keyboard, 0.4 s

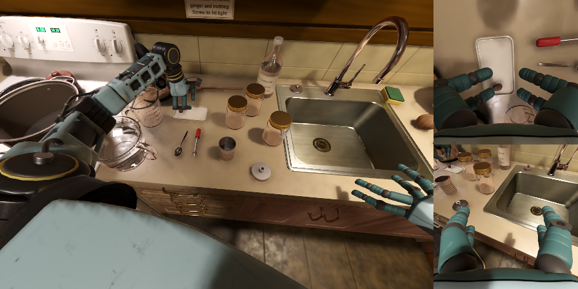R 419 415 163, -28 47 84, 95 0 31, 112, tips 19 -66 131, 19 66 131, -19 66 131, -19 -66 131. L -120 510 534, 19 98 -3, -19 1 -98, 35, tips 19 25 110, 19 -26 110, -19 -25 110, -19 25 110. Base. Head 27 56. Camera 578, 0 83 55, 100 0 0

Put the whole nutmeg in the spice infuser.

L> a16 f6 w19 k1 q6 l1 x1
